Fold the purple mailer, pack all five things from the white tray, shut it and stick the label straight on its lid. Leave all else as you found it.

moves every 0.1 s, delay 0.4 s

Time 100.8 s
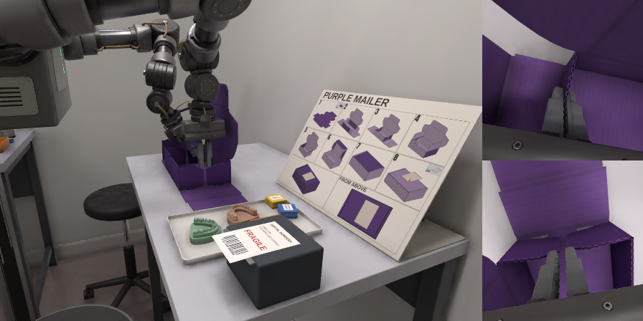C517 R474568454501600500409501459010e490465405 L460574506545588518538500407002e432476542

L490466498499500501514e494453490
L490469511494500501500e476460523
L487474525488500500500e454478562
L483481537484501500500
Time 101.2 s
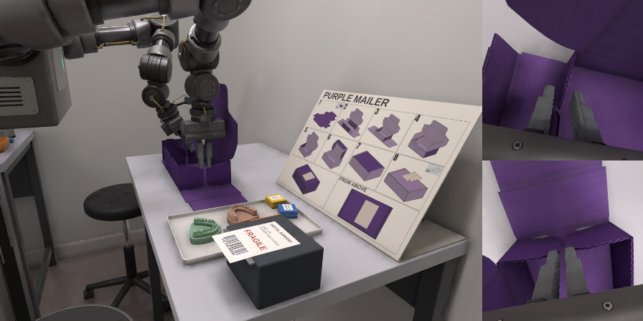C517 R474568454500600500409500459009e490465405 L456568505545587519539500408022e432472540

L482488543482501499500
L481496544482501499500
L483503540483501499500
L488514531483502499500
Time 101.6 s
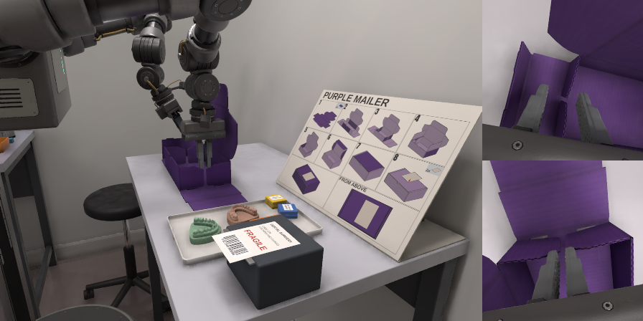C517 R474568454500600500409500459009e490465405 L452556509545589511539491408036e425458547

L494524520484502499500
L500532506489501499500e471535514
L505533495495500500492e500526502
L507529488e516518496
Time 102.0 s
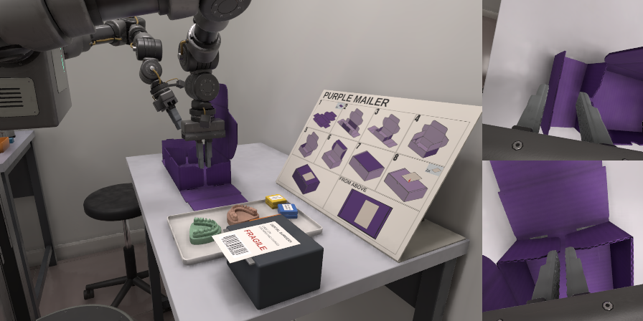C517 R474568454500600500409500459009e490465405 L445555525546588489538470412036e391467580

L505523490
L502517496
L500517501
hold
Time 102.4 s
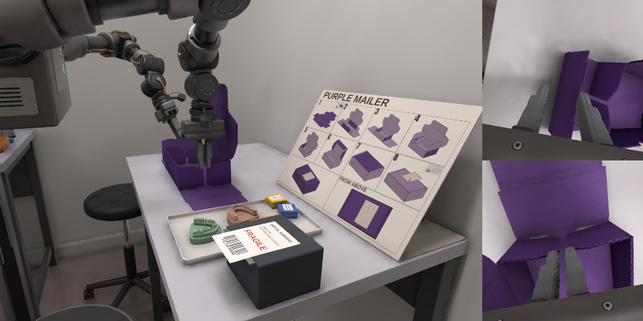C517 R474568454500600500409500459009e490465405 L444566527546586478536459416032e377480588

hold
hold
hold
L499502504
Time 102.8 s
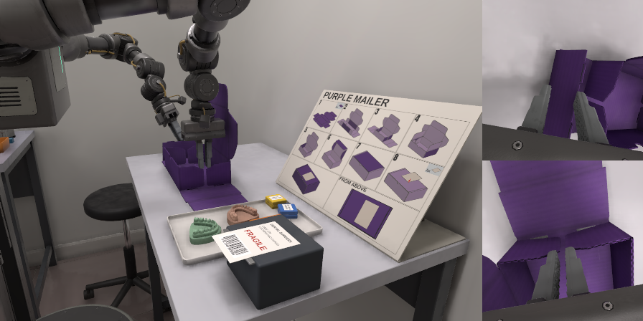C517 R474568454501600500409501459009e490465405 L446566524549584476535456417030e378483588

L499490503505500504526
L502485499508500505500
L502486496512500505500
L502493495514500507500
L502496496514500507500
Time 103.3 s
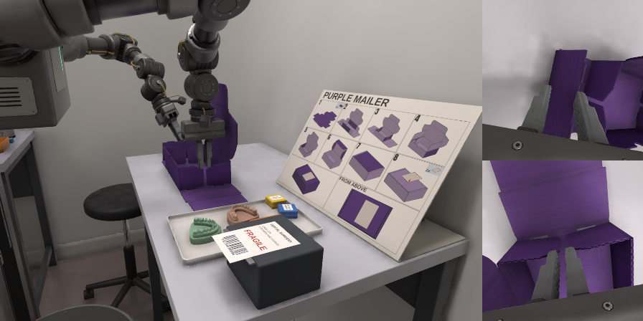C517 R474568454501600500409501459009e490465405 L445567524548584476535456417028e378483588

L502497497514499507500e548470468
L502498497514499506500
L502507497510499504500
L502518498
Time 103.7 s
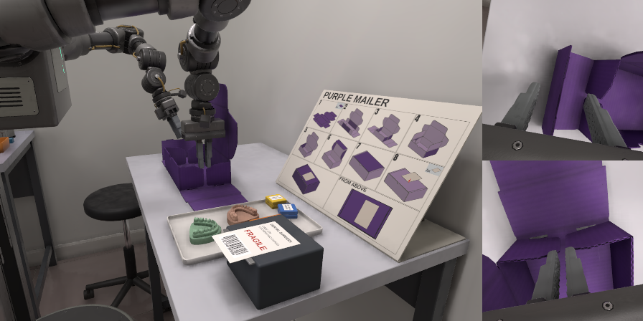C517 R474568454500600500409501459009e490465405 L445562524543589487538469413056e389474583

L501525500501500501500
L501524501
L501516500
hold
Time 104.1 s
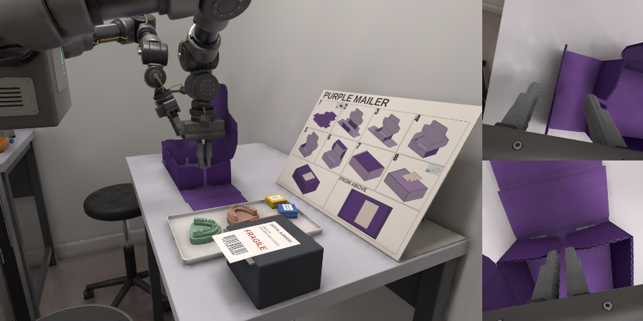C517 R474568454500600500409500459009e490465405 L445561522536593502540487409056e405465571

hold
hold
hold
L502502501497501499460
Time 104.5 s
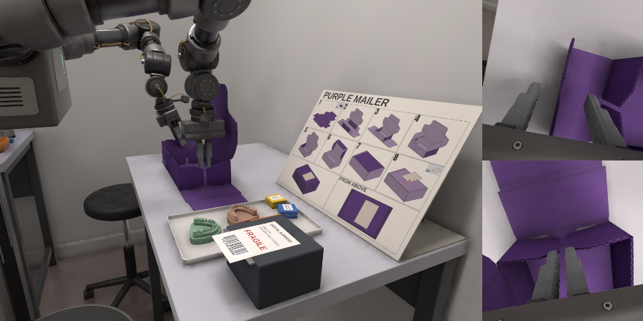C517 R474568454500600500409500459009e490465405 L445570523536593503540488409056e407473571

L502504501495501498460
L502504502496500498460
L502502501498500499460
L502501500499500500468
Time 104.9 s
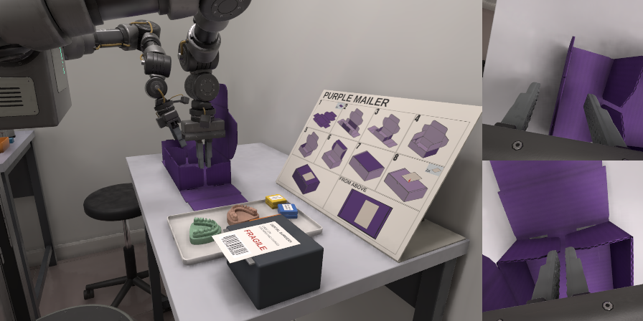C517 R474568454500600500409500459009e490465405 L445570522536593503540488409056e407473571

L502501499500500500500
L501501500
hold
hold
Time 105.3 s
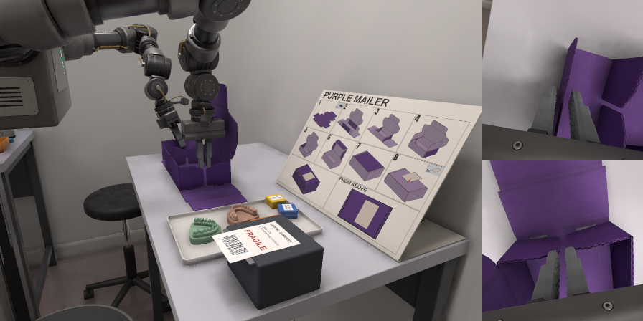C517 R474568454500600500409500459009e490465405 L446571523538593498539482410016e403476575

hold
L502500499
hold
hold
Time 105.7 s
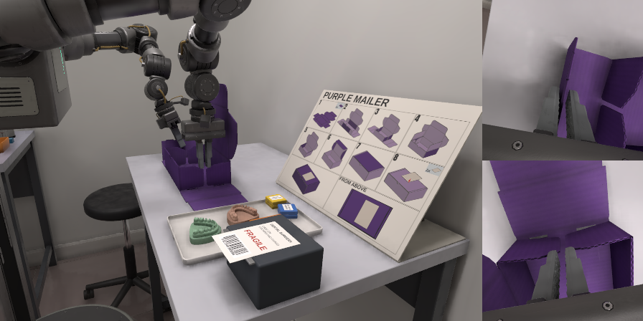C517 R474568454500600500409500459009e490465405 L446571523538593498539483410004e403476575

L502500499
L502496497502500501500
L503490496504500502500
L504485493507500504500
L506482491509500504500
L507480488510500505500
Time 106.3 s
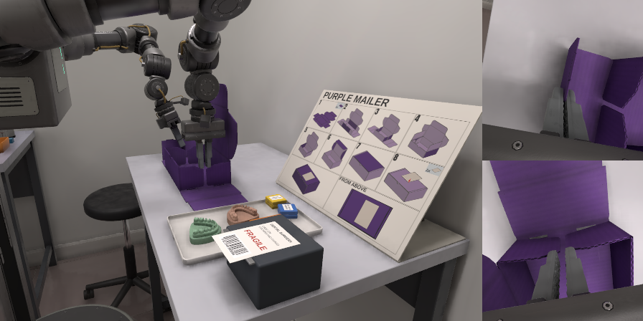C517 R474568454500600500409500459009e490465405 L445571523538593499539483409002e403476575

L508480485510500505500e533468455
L509480482510500505500
L510482480511500505500
L511484478511500505500
